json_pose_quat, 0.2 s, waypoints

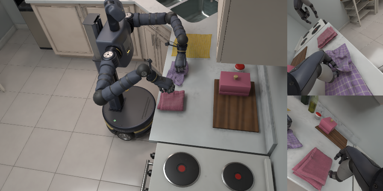R 492 -419 1057, 8 1 -100, 99 12 8, 26, tips 15 18 124, 15 75 125, 6 44 75, -10 40 66, -22 39 60. L 508 -125 924, 0 -2 -100, -1 100 -2, 0, tips 15 -35 123, 17 -51 124, 6 -44 67, -10 -41 60, -22 -40 54. Base. Camera 710 -1360 2196, -24 60 -77, 96 24 -11
{"right": {"position": [0.492, -0.419, 1.057], "rotation": [0.025, 0.662, 0.748, 0.032], "gripper": 0.026, "thumb": [0.015, 0.018, 0.124], "index": [0.015, 0.075, 0.125], "middle": [0.006, 0.044, 0.075], "ring": [-0.010, 0.040, 0.066], "little": [-0.022, 0.039, 0.060]}, "left": {"position": [0.508, -0.125, 0.924], "rotation": [0.000, -0.004, 1.000, -0.010], "gripper": 0.000, "thumb": [0.015, -0.035, 0.123], "index": [0.017, -0.051, 0.124], "middle": [0.006, -0.044, 0.067], "ring": [-0.010, -0.041, 0.060], "little": [-0.022, -0.040, 0.054]}, "base": [0.000, 0.000, 0.000]}

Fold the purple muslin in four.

{"right": {"position": [0.493, -0.419, 1.056], "middle": [0.005, 0.044, 0.074]}, "left": {"position": [0.509, -0.124, 0.918], "rotation": [-0.001, -0.004, 1.000, -0.008], "gripper": 0.003, "thumb": [0.016, -0.032, 0.124], "index": [0.016, -0.054, 0.125], "middle": [0.006, -0.044, 0.071], "ring": [-0.010, -0.041, 0.063], "little": [-0.021, -0.039, 0.056]}}
